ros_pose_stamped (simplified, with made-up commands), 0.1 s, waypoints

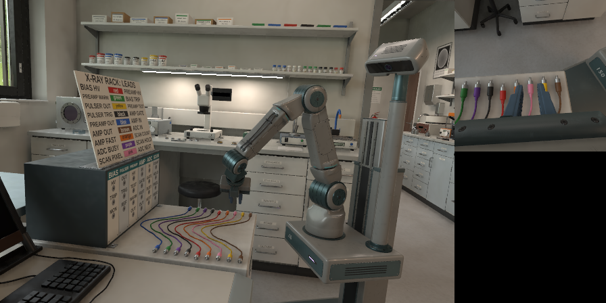R 410 -79 68, -20 -57 -80, -94 33 0, 23. Base. Camera 711 1079 439, -21 -97 -15, -98 21 6
pose: {position: {x: 0.4102, y: -0.0788, z: 0.0684}, orientation: {x: 0.548, y: -0.774, z: 0.184, w: 0.259}}
gripper: {position: 0.0232}
base: {forward: 0.0000, left: 0.0000, turn_left: 0.000}

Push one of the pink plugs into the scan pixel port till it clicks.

pose: {position: {x: 0.4095, y: -0.0822, z: 0.0523}, orientation: {x: 0.545, y: -0.775, z: 0.185, w: 0.260}}
